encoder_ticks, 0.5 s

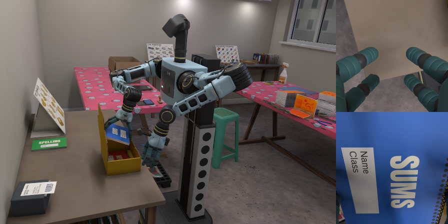R joints 76 5 -92 102 56 -97 108, 402 59 137, 34 -8 -94, 92 -18 35, 112, tips 19 -71 128, 19 73 127, -19 73 127, -19 -71 128. L joints 32 119 -58 136 -94 39 -76, 341 394 150, 32 -8 -95, -24 -97 0, 30, tips 19 23 131, 19 -23 131, -19 -23 131, -19 23 131. Torso joints 693. Base. Camera 659 1337 729, -36 -87 -34, -93 36 6
2908,2102,1001,3209,2682,942,3274,112,19,-71,128,19,73,127,-19,73,127,-19,-71,128,2413,3401,1384,3597,983,2489,1182,30,19,23,131,19,-23,131,-19,-23,131,-19,23,131,693,0,0,2048

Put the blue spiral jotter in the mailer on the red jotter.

2912,2029,980,3143,2630,946,3290,112,19,-39,135,19,18,133,-19,20,133,-19,-22,134,2413,3401,1384,3597,983,2488,1182,30,19,24,131,19,-23,131,-19,-24,131,-19,23,131,693,0,0,2048
